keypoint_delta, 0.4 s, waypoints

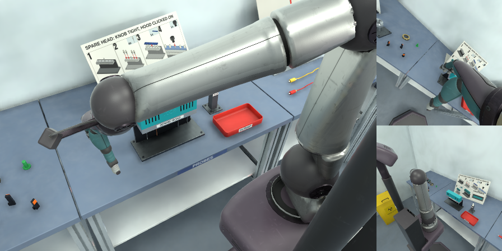R -176 491 410, 0 100 0, -58 0 82, 96, tips 15 -12 123, 21 106 124, 4 106 125, -13 107 122, -28 104 102. Base. Camera 1657, 1 71 70, 100 -1 0

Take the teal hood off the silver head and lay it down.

R500500500 B524541444
